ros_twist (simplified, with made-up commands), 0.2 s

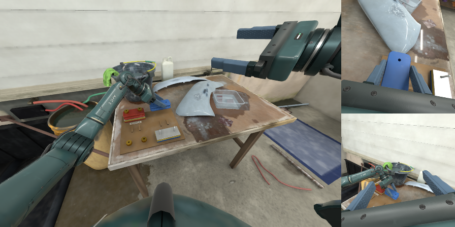R 409 -161 383, 74 66 -7, 63 -67 39, 110. L 618 14 93, 17 -70 -69, -97 -23 0, 54. Base. Camera 114 -5 435, 77 -4 -64, -5 -100 0

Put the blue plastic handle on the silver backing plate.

right_twist: {linear: {x: 0.000, y: 0.000, z: 0.000}, angular: {x: 0.00, y: 0.00, z: 0.00}}
right_gripper: {position: 0.110}
left_twist: {linear: {x: -0.188, y: -0.046, z: 0.023}, angular: {x: 0.00, y: 0.00, z: 0.00}}
left_gripper: {position: 0.040}
cmd_vel: {linear: {x: 0.000, y: 0.000}, angular: {z: 0.00}}
